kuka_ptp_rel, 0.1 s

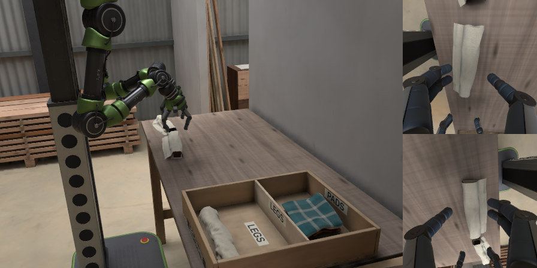R joints -28 -23 138 -18 -80 -145, 335 -108 141, -2 10 -99, -99 14 3, 64, tips 0 -41 146, 12 40 146, -12 40 147. L joints -33 -16 132 -13 -80 -151, 354 54 140, -4 -10 -99, 100 -9 -4, 64, tips 0 41 145, 12 -40 147, -12 -40 147. Torso joints 727. Base. Camera 67 -1649 685, 22 91 -35, 97 -25 -4

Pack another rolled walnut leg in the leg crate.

R: PTP_REL {A1 -1.61, A2 0.41, A3 -1.03, A4 -0.93, A5 0.11, A6 1.62}
R: GRIP(67.2)
L: PTP_REL {A1 0.50, A2 -0.47, A3 -0.58, A4 0.42, A5 1.17, A6 -0.45}
L: GRIP(67.2)
